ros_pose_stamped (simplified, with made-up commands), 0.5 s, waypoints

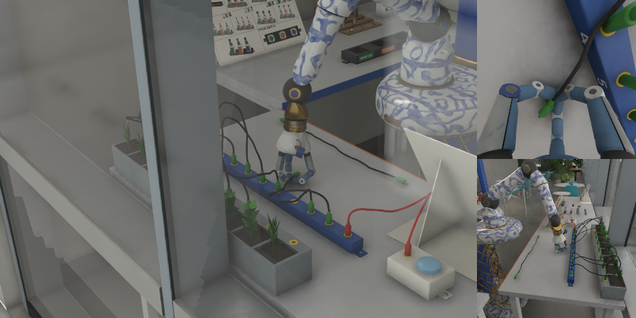R 542 -16 -2, 18 10 -98, 51 -86 1, 0, tips 0 -10 130, 1 1 129, -9 7 128. Base. Camera 1644 1354 1013, -50 -73 -47, -81 59 -5
pose: {position: {x: 0.5423, y: -0.0164, z: -0.0016}, orientation: {x: -0.959, y: -0.264, z: -0.100, w: 0.022}}
gripper: {position: 0.0000}
thumb: {thumb_x: 0.0000, thumb_y: -0.0102, thumb_z: 0.1297}
index: {index_x: 0.0009, index_y: 0.0007, index_z: 0.1294}
middle: {middle_x: -0.0086, middle_y: 0.0071, middle_z: 0.1285}
base: {forward: 0.0000, left: 0.0000, turn_left: 0.000}

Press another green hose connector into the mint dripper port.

pose: {position: {x: 0.5431, y: -0.0141, z: 0.0011}, orientation: {x: -0.959, y: -0.264, z: -0.102, w: 0.027}}
gripper: {position: 0.0273}
thumb: {thumb_x: 0.0000, thumb_y: -0.0214, thumb_z: 0.1326}
index: {index_x: 0.0181, index_y: 0.0109, index_z: 0.1321}
middle: {middle_x: -0.0205, middle_y: 0.0113, middle_z: 0.1334}
base: {forward: 0.0002, left: 0.0001, turn_left: 0.000}
